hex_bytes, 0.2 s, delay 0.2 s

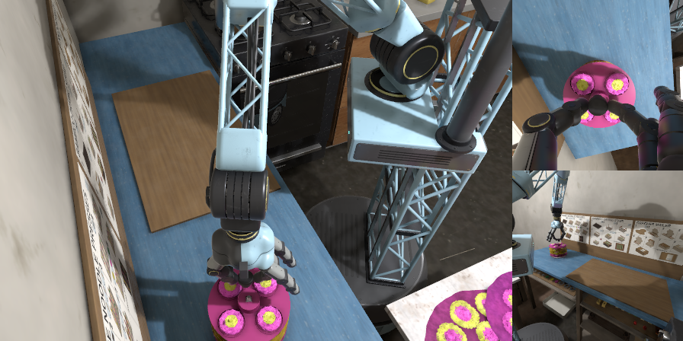R -28 742 368, 0 100 0, 100 0 4, 28, tips 0 -26 176, 30 99 175, 0 25 178, -30 99 175. Base. Camera 947, -1 75 66, 100 1 0

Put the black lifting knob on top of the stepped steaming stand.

7CC80A7FE800800800E9D800800800800800800800800800800800800800800800
